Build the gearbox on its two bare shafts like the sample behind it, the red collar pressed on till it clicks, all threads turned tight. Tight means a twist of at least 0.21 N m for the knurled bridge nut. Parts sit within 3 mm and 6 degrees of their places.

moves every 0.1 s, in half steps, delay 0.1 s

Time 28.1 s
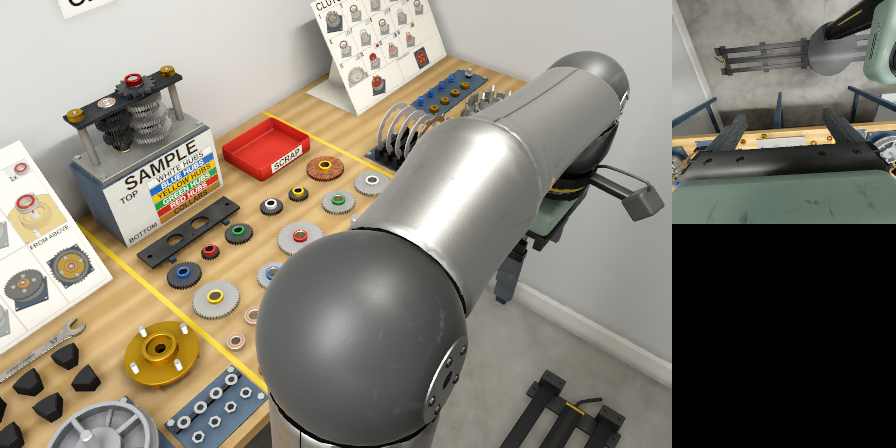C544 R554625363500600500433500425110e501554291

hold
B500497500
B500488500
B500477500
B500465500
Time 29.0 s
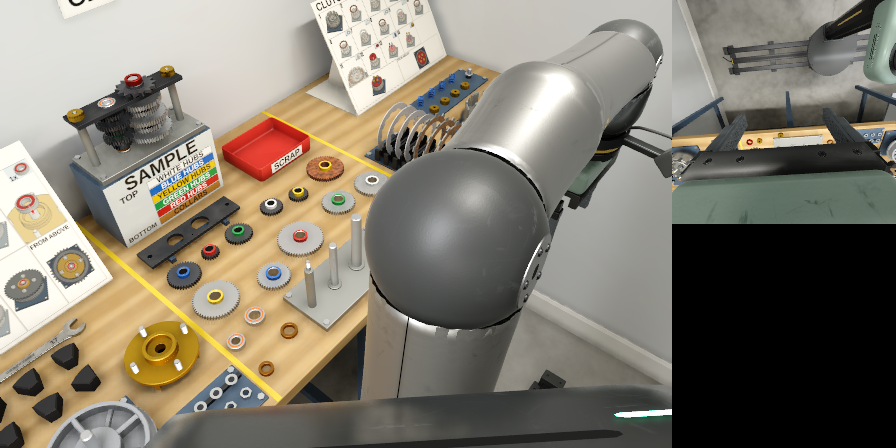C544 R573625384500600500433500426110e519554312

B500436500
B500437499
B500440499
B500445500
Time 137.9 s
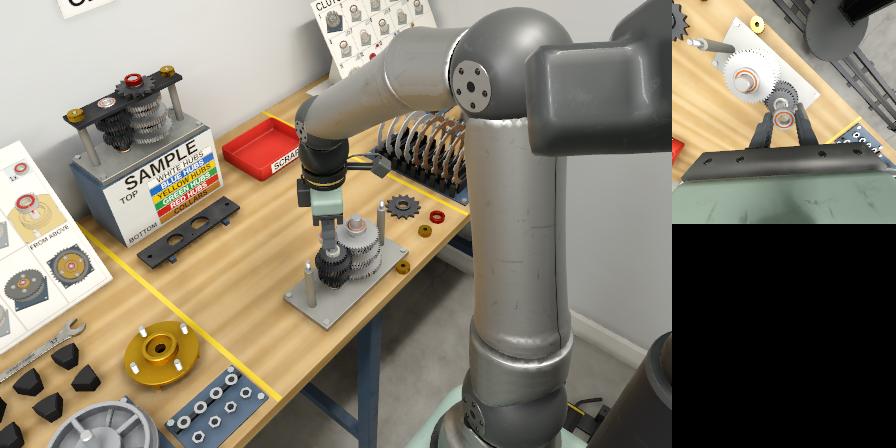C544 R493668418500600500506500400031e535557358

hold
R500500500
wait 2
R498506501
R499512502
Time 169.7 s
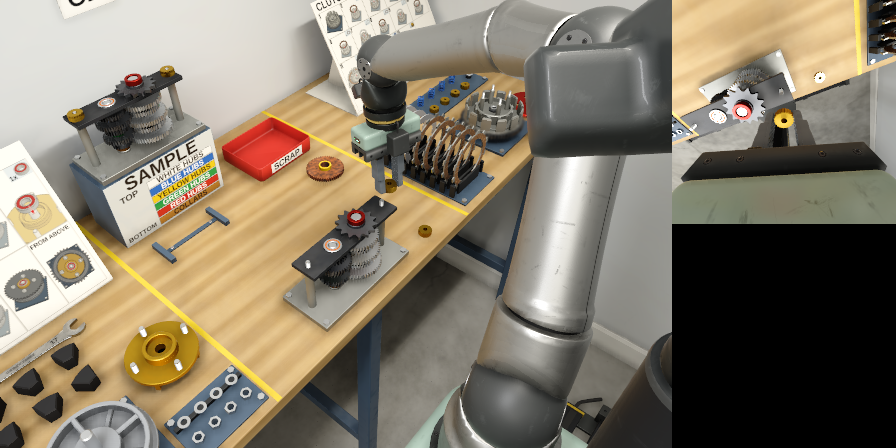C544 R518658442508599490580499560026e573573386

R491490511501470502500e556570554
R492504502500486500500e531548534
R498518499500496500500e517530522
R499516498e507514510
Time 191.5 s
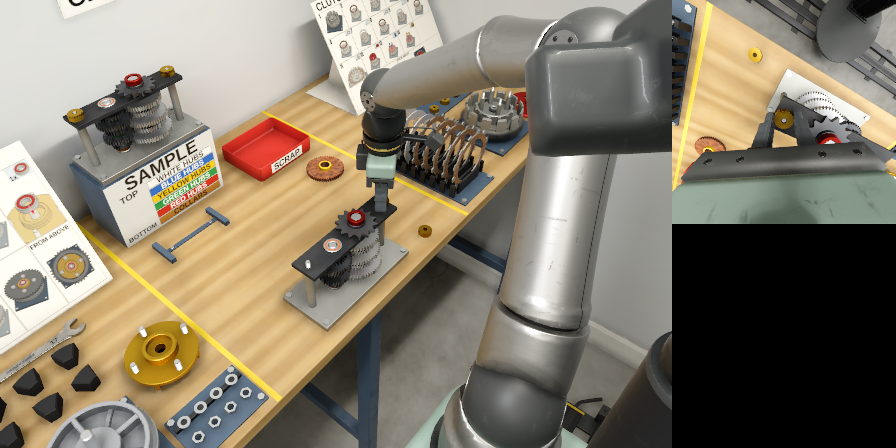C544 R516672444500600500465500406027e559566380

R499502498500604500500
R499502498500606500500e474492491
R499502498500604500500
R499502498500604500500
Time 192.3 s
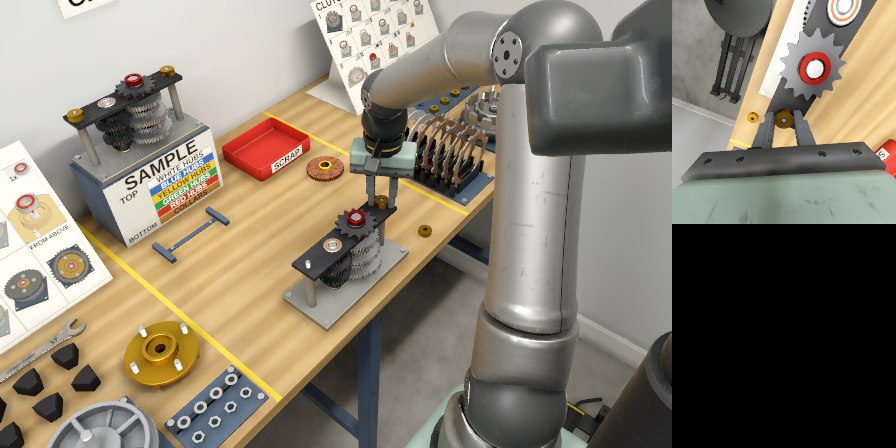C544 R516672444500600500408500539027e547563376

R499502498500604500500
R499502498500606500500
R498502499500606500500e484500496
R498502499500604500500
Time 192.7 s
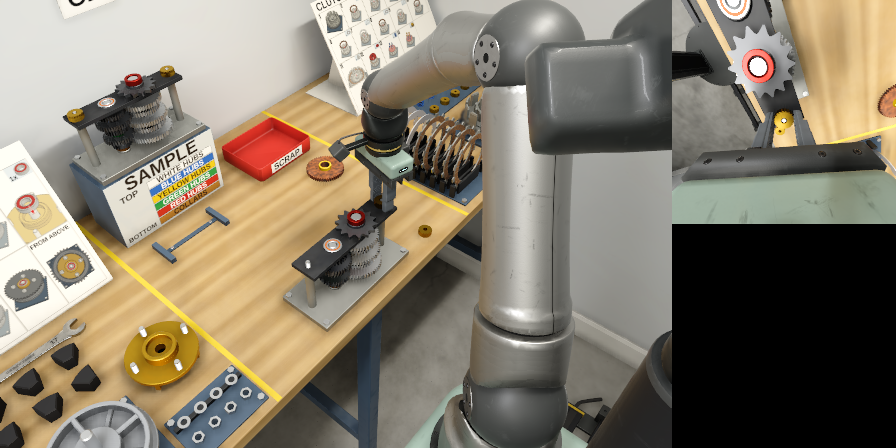C544 R516672444500600500465500594027e543562375

R498502499500604500500
R498502499500604500500
R498502499500604500500
R498502499500604500500
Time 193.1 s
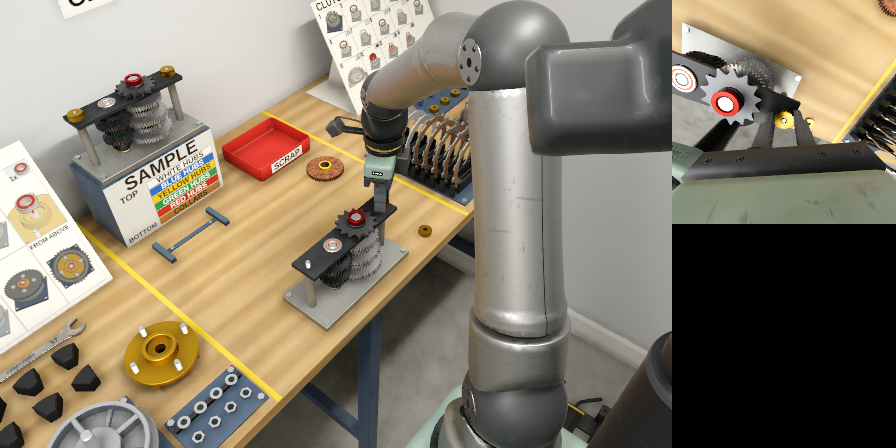C544 R516672444500600500543500590027e538562373

R498502499500580500500e491500498
R498502499500538500500
hold
hold
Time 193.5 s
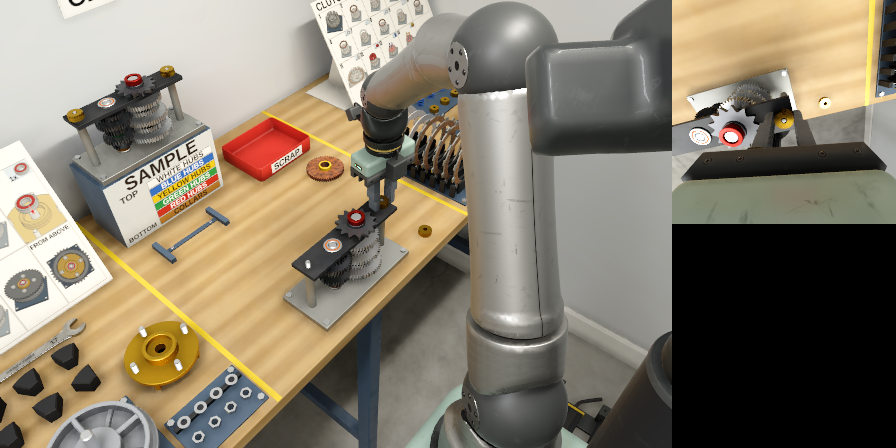C544 R516672444500600500580500561027e537562373

R498502499500498500511
hold
hold
hold
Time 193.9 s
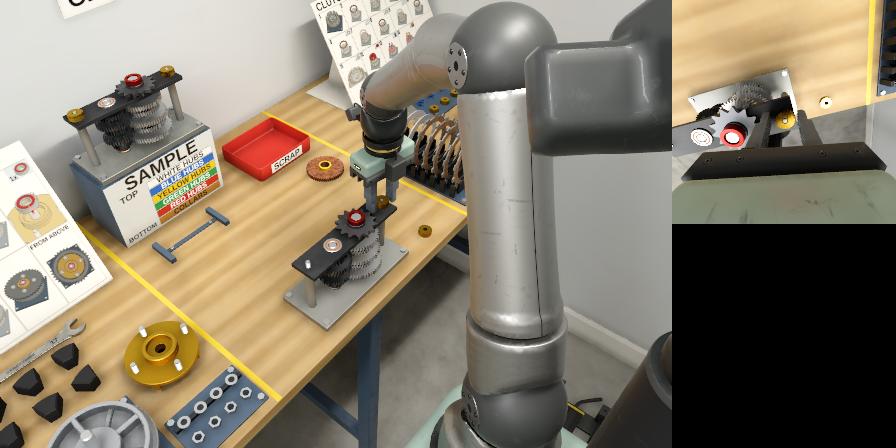C544 R516672444500600500579500561038e537562373

R502500501500492500500
R501500502500456500500
R500500500500418500500
R500500500500402500500
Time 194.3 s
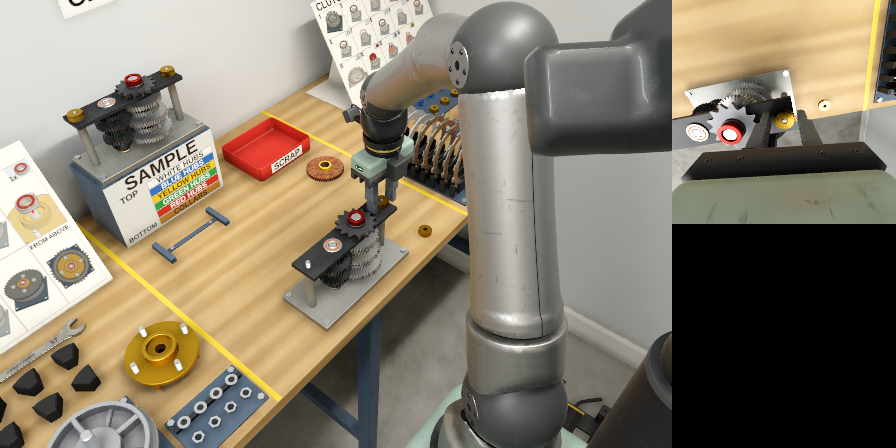C544 R516672444500600500563500578038e538562373

R500500500500400500500
R500500500500400500500e523502506
R502500499500398500500
R502500499500398500500
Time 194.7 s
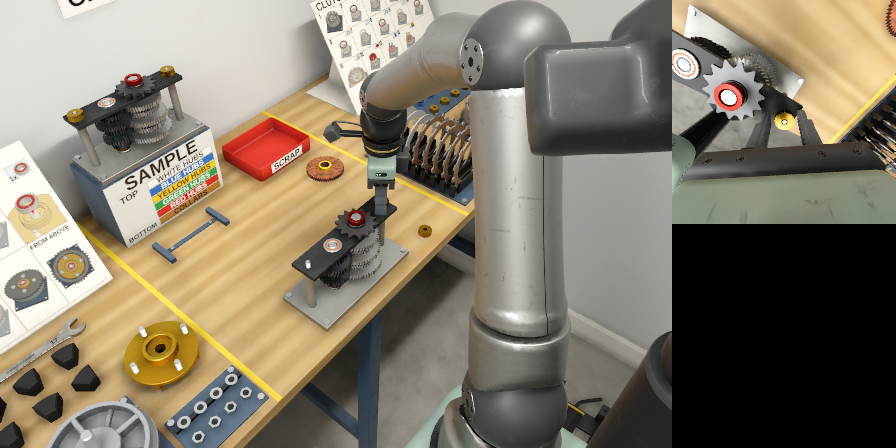C544 R516672444500600500490500600038e543562374

R498500501500400500500
R500500500500400500500
R500500500500398500500e524504510
R500500500500398500500
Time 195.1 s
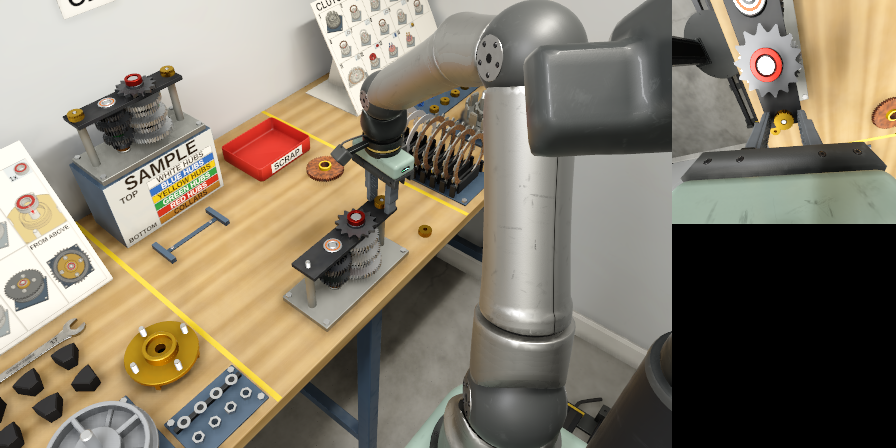C544 R516672444500600500423500563038e547563376

R501500502500400500500
R500500500499400498500
R500500500499398498500
R500500500500398500500e530508510
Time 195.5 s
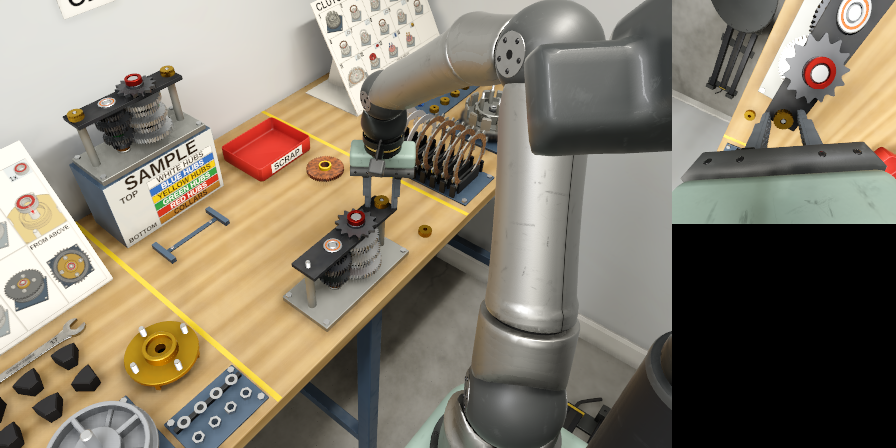C544 R516672444500600500400500490038e551564377

R500500500498400501500
R502500499498400501500
R500500500500398500500
R499502498500400500500e531512512
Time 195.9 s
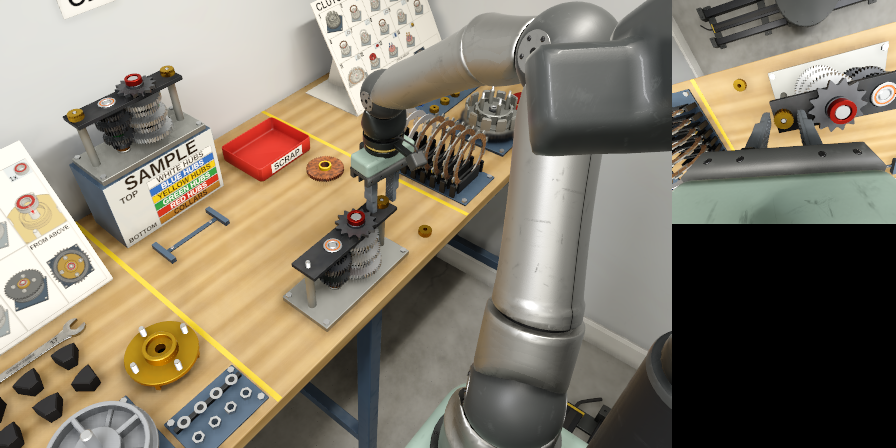C544 R516672444500600500436500423038e558566380

R500502500500400500500
R500500500500400500500
R500500500500400500500e536516514
R500500500500398500500
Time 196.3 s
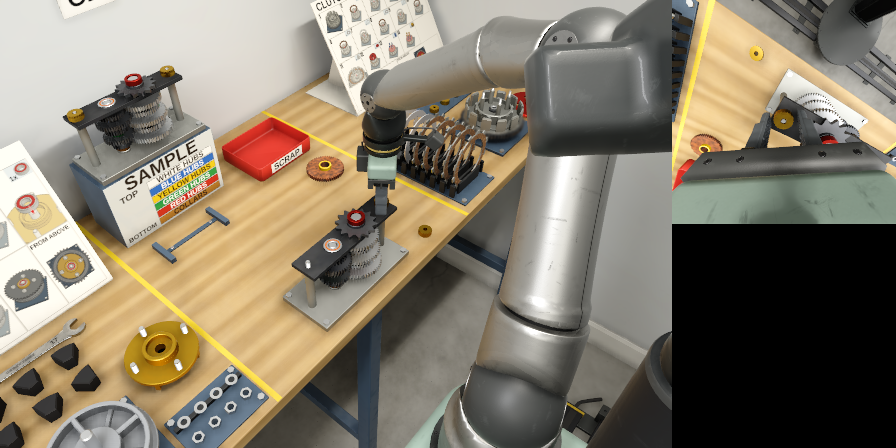C544 R516672444500600500509500400038e565569383

R500500500500398500500
R498500499500400500500e539524518
R500500500500400500500
R502500501500398500500
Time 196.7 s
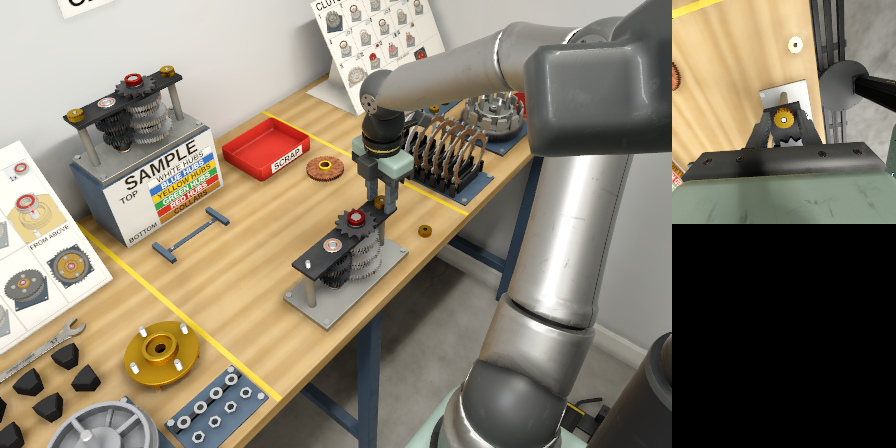C544 R516672444500600500577500436038e574574387

R500500500500398500500
R500502500500400500500e540536521
R500502500500400500500
R500500500500400500500
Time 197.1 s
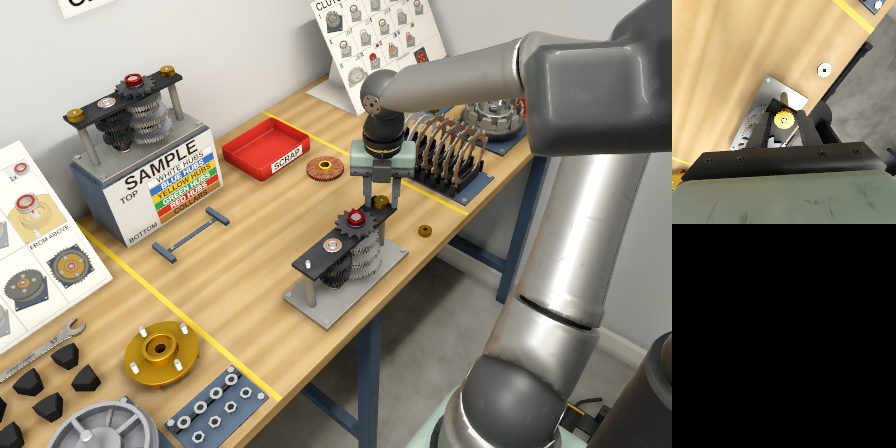C544 R516672444500600500600500509038e582582391

R498500501500402500500
R500500500500420500500
R500500500500444500500
R500500500500470500500e511518509
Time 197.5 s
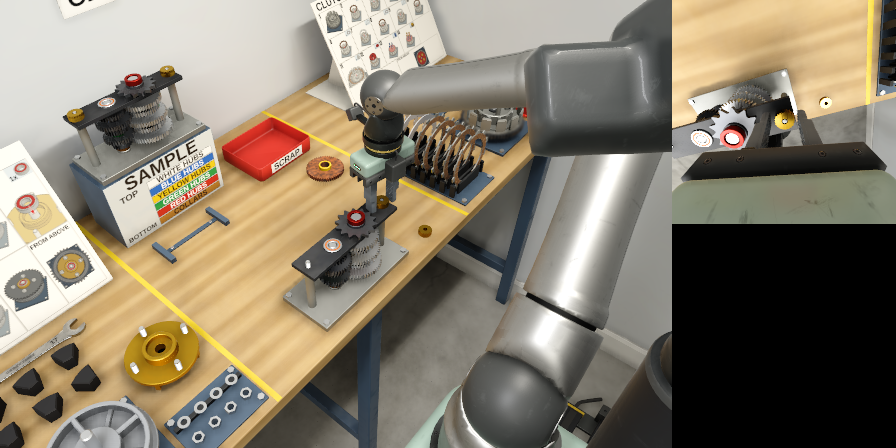C544 R516672444500600501573500569038e587588394

hold
R500500500
R499500498500500500478
hold
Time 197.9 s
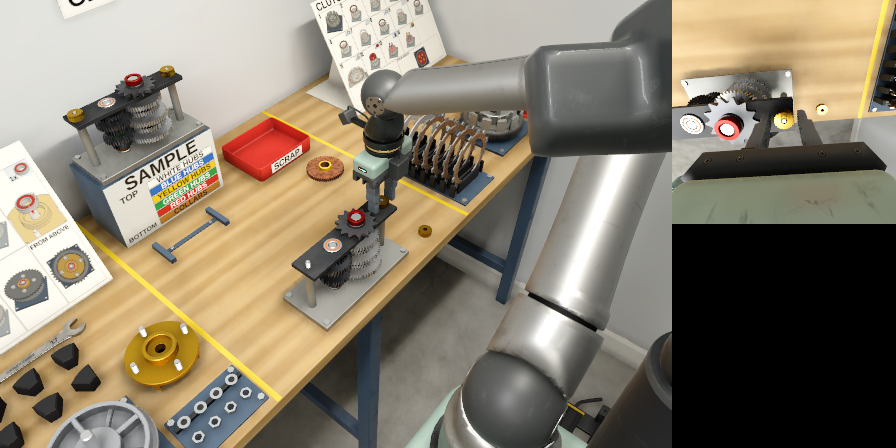C544 R516672444500600500567500574035e588589395

hold
hold
R498500499498508501500
R498500499498546501500
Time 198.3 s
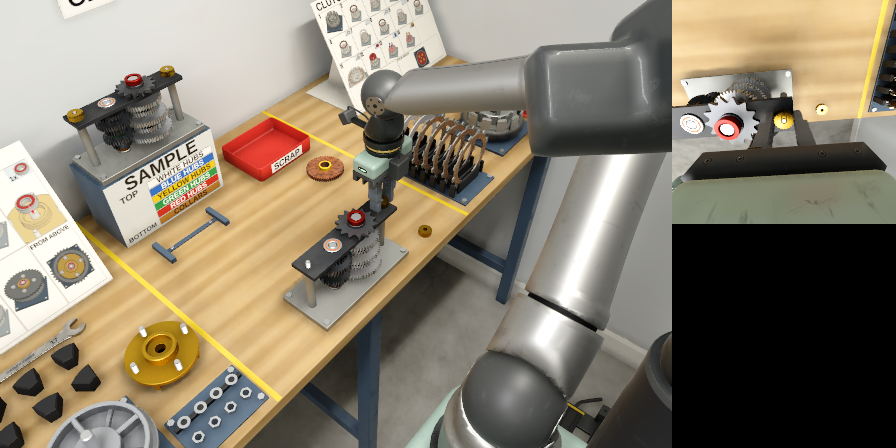C544 R516672444500600500568500573027e588589395

R498500499500584500500
R498500499500602500500
R498500499500606500500
R499500498500604500500e467466481
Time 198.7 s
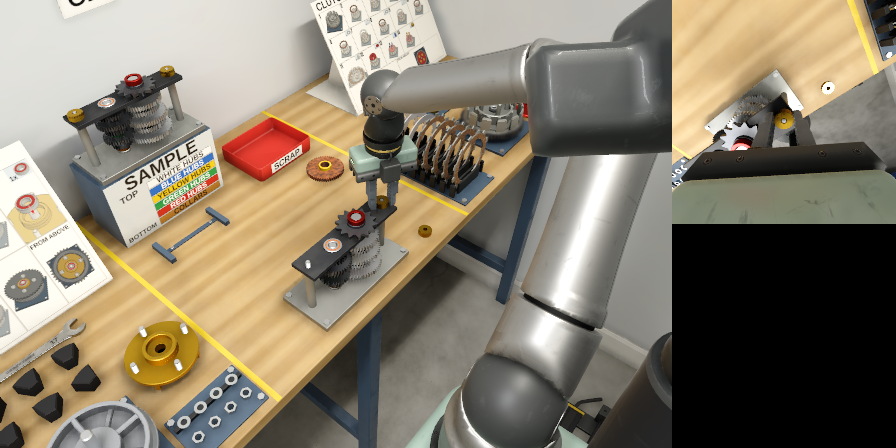C544 R516672444500600500600500510027e580580390

R499500498500604500500
R499500498500606500500
R499500498500606500500
R499500498500604500500e463474482
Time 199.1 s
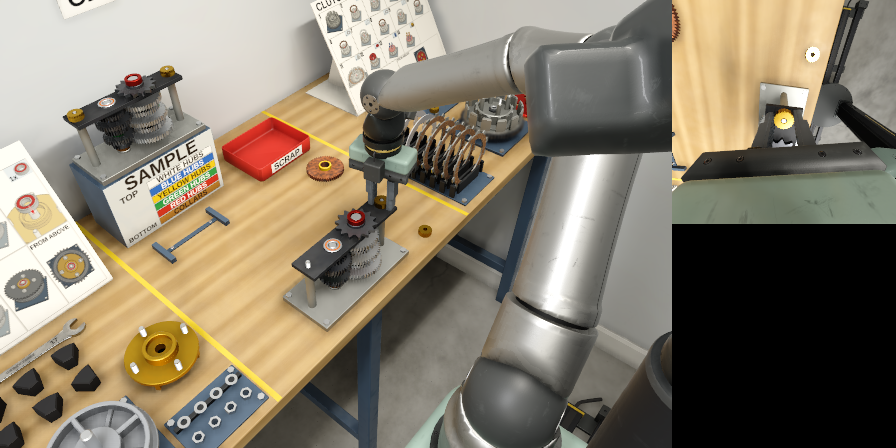C544 R516672444500600500576500435027e572573386

R499500498500604500500
R499500498500606500500
R499500498500606500500
R499500498500604500500e466484485
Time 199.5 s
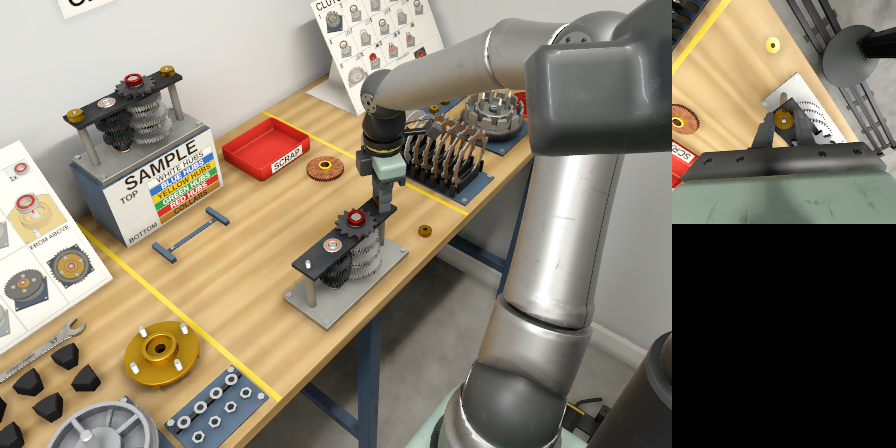C544 R516672444500600500505500400027e563568382

R499500498500604500500
R499500498500606500500
R499500498500606500500
R499500498500604500500e474490491
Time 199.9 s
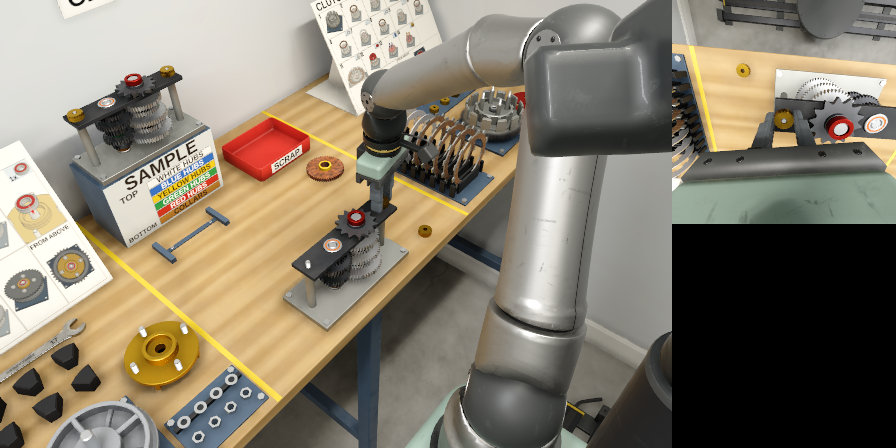C544 R516672444500600500431500427027e556565379

R499500498500604500500
R499500498500604500500
R499500498500606500500
R499500498500606500500
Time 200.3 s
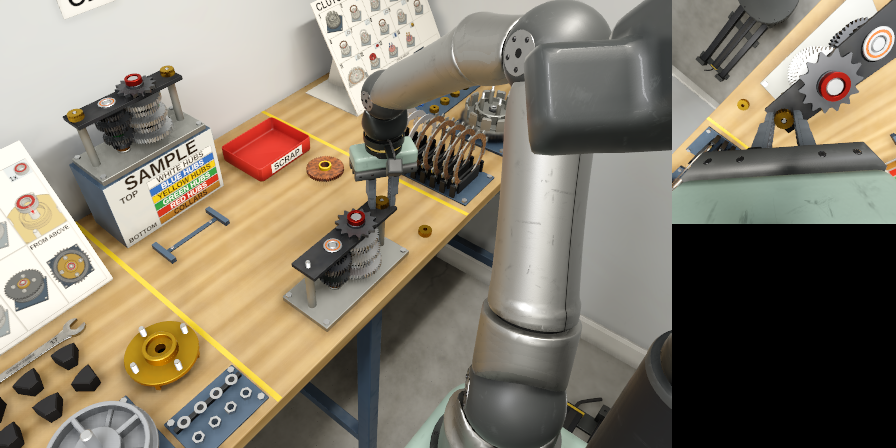C544 R516672444500600500400500500027e550563377

R499502498500604500500e479496494
R499502498500604500500
R499502498500604500500
R499502498500604500500
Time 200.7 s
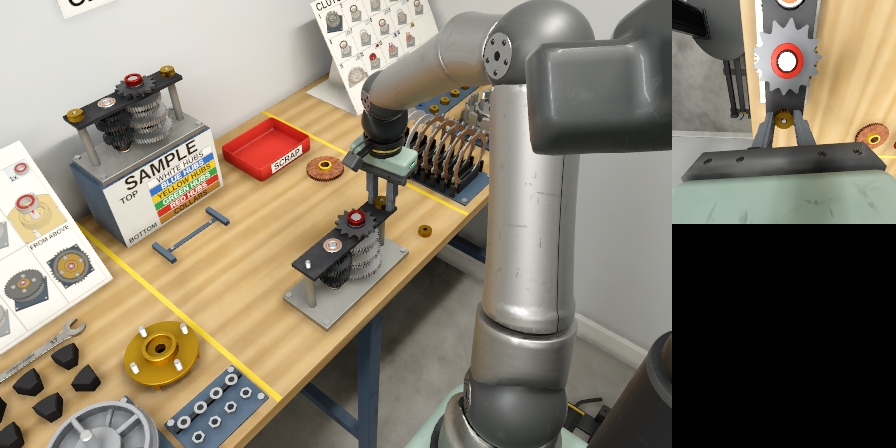C544 R516672444500600500430500572027e545562376

R498502499500606500500e484498494
R498502499500606500500
R498502499500604500500
R498502499500604500500
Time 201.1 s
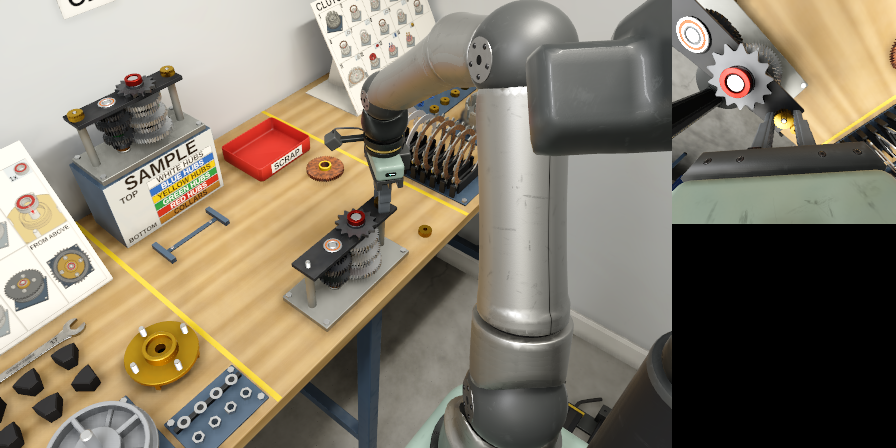C544 R516672444500600500504500600027e541562374

R498502499500604500500
R499502498500606500500
R501502498500598500500e489500497
R499502498500562500500
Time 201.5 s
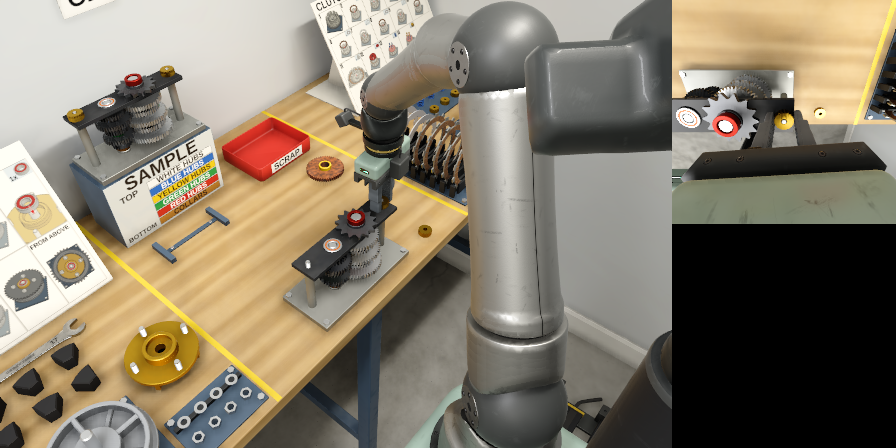C544 R516673444500600500573500569027e537562373

R499502498500524500500
hold
hold
R499502498500502500511
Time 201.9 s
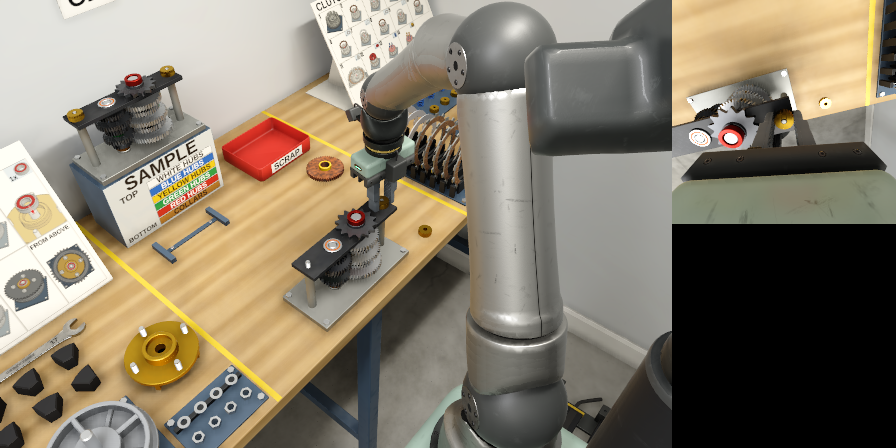C544 R516673444500600500579500561026e537562373

hold
hold
hold
R499492498500496500500
R503478497500490500500
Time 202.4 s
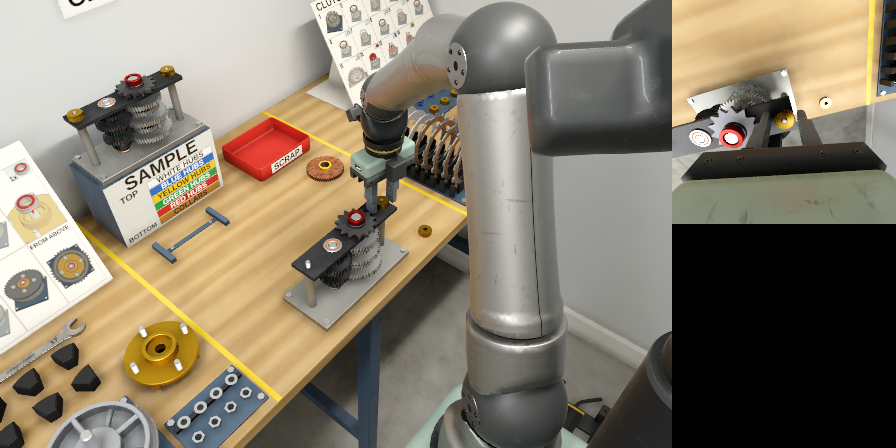C544 R516672444500600500579500562037e537562373

R512468498500474500500
R525464501500450500500
R535474506500432500503
R544492514500424500500
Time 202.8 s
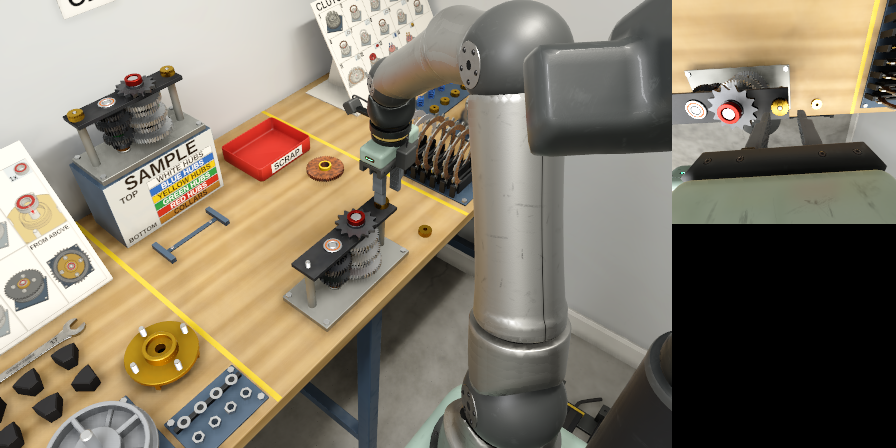C544 R521665444500600500553500585040e541560369

R544508520500420500500
R541516519500418500500
R539520518500416500500e528510523
R535524519500418500500e530512524
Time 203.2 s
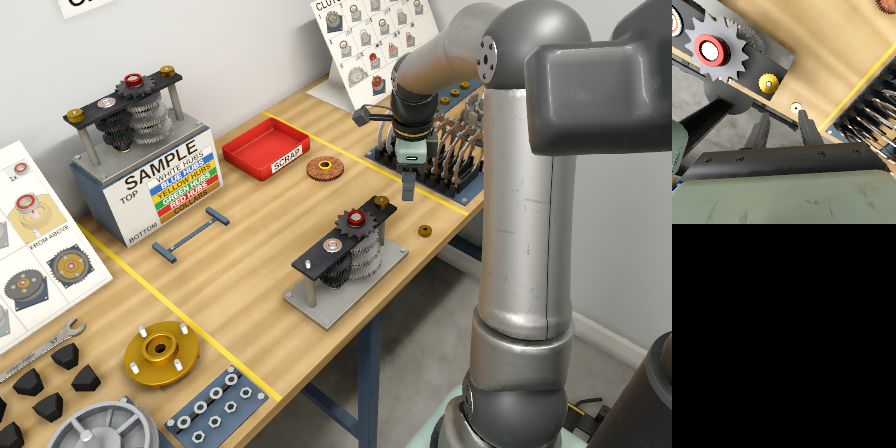C544 R530668449500600500492500600040e546561373

R532528517500418500500e526514525
R527532513500418500500e526514525
R522536512500418500500e527516527
R520542511499416498500e528518529
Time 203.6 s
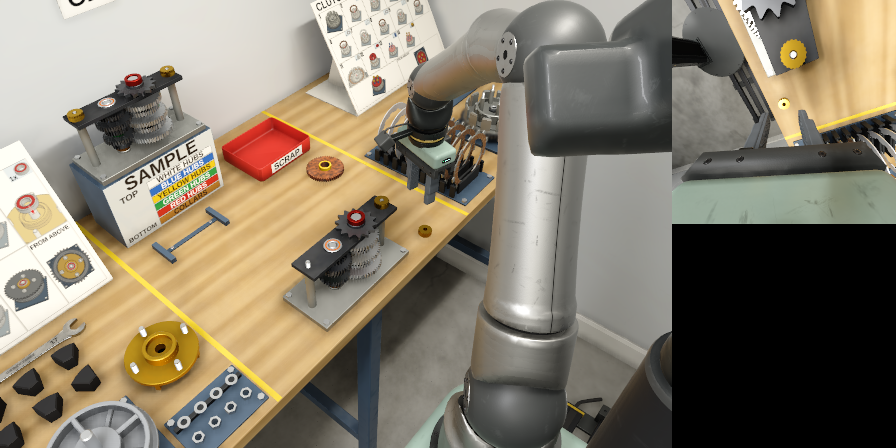C544 R536675452500600500435500576040e552565379

R515546508500418500500
R512550505500418500500
R509554503500424500500
R505554503500438500500
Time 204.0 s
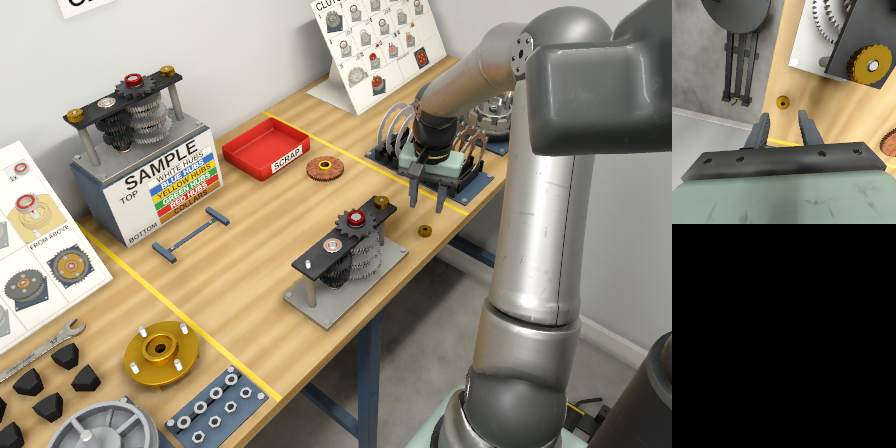C544 R539686453500600500403500523040e558570386

R502544501500458500500
R501530502502482499500
R500516500
R500506500500500500500
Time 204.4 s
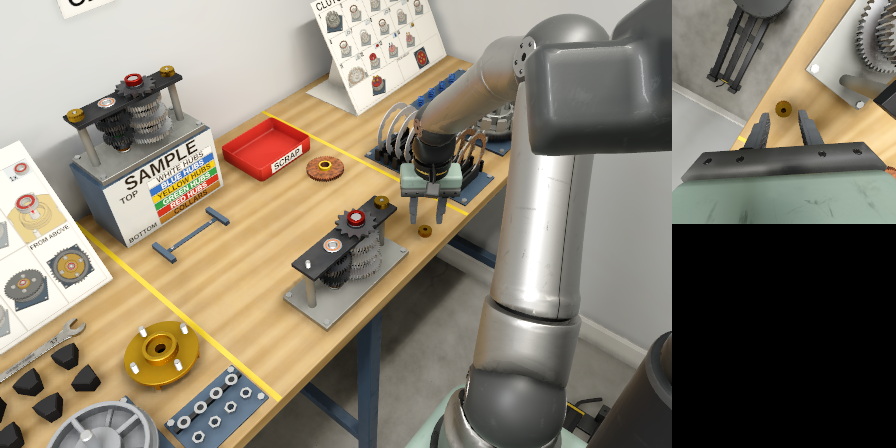C544 R539694454500600500400500504040e559573390

hold
hold
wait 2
R502508499
R502516499
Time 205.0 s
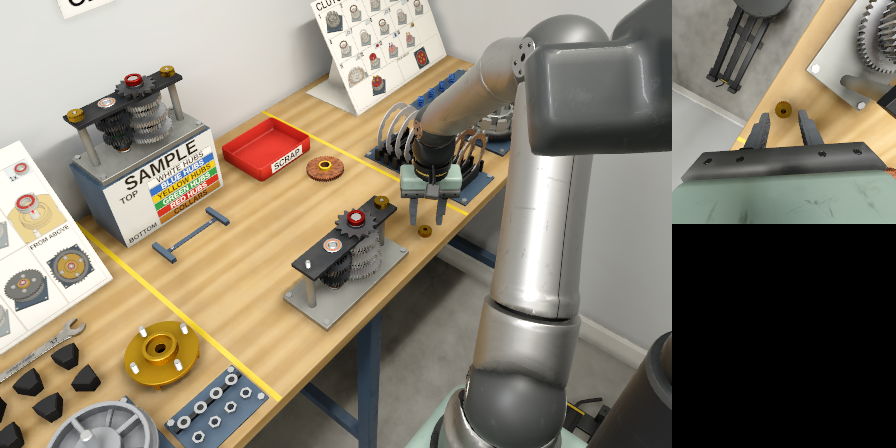C544 R540694454500600500400500504040e559573391

R500524500
R500526500
R500524500
R500518500
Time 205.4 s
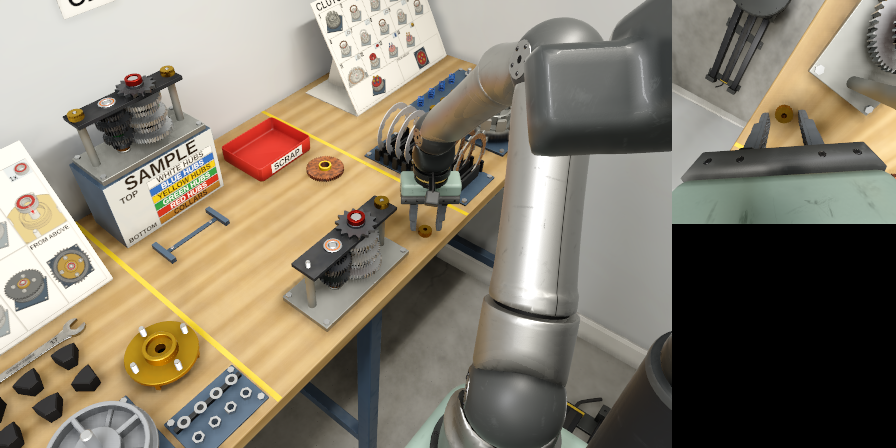C544 R540699454500600500400500504040e559576394

R500510500
hold
hold
R500500500500500500475
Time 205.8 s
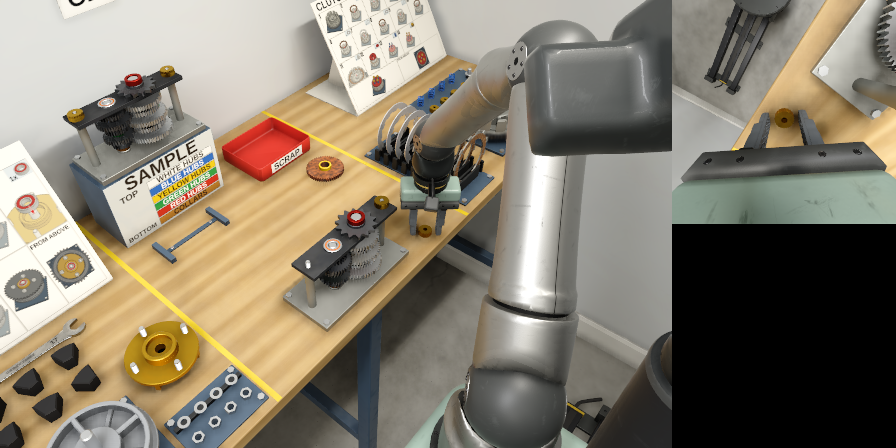C544 R540701454500600500400500504040e559576395

hold
hold
hold
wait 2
R500484500500496500500
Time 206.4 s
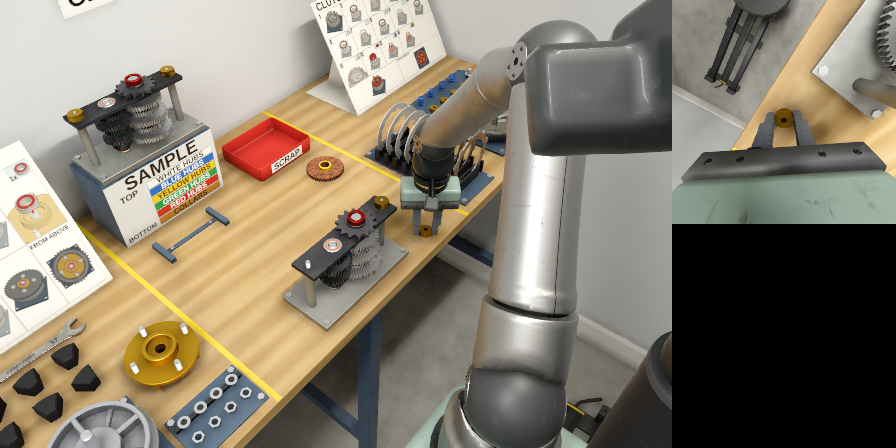C544 R540701454500600500400500504026e559576395

R498466499500484500500e513486481
R494442495500454500500
R491424492500422500500
R483422486500408500500
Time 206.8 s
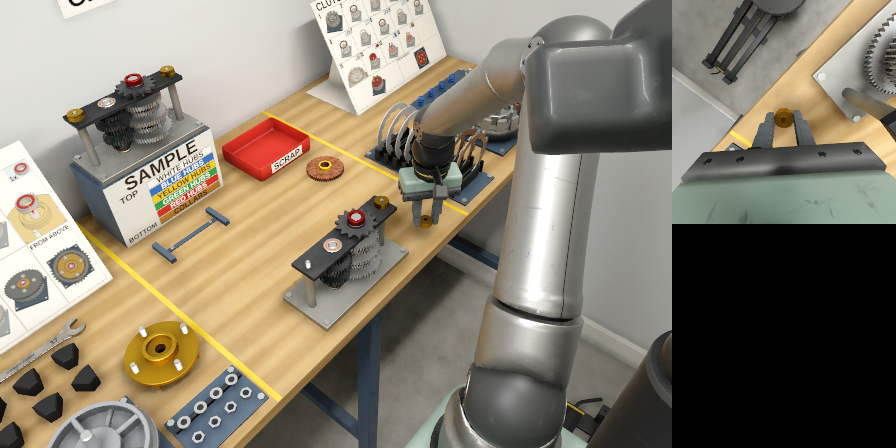C544 R539689453500600500405500469026e563572388

R478430484500404500500
R473438481498404501500e519482465
R470442476498404501500e517486468
R467450472500402500500e514486471
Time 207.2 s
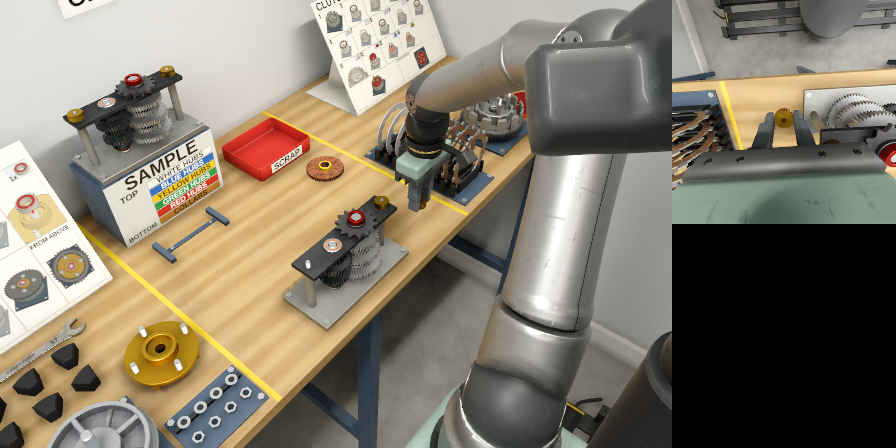C544 R533674448500600500451500413026e566567379

R464456471500402500500
R464462471500402500500
R462466470500402500500
R459470467500404500500e515498487
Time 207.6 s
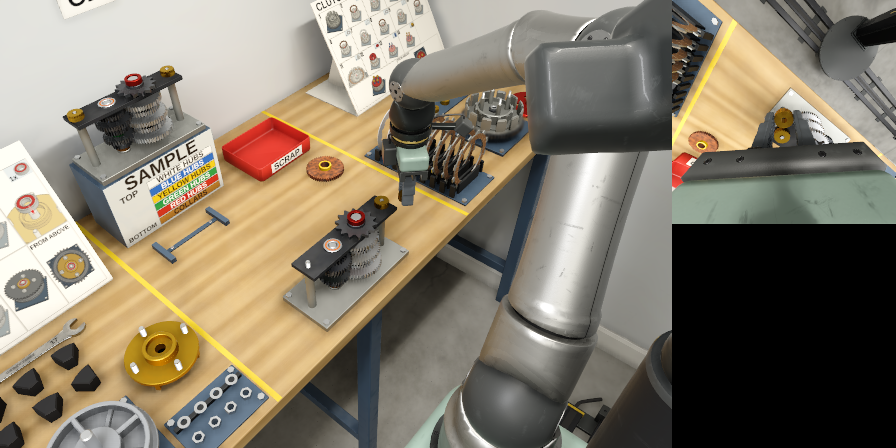C544 R525665441500600500524500403026e568564374

R457472467498404501500e519504494
R456476465498404501500e518506499
R456480463500402500500e520508504
R456484463500402500500
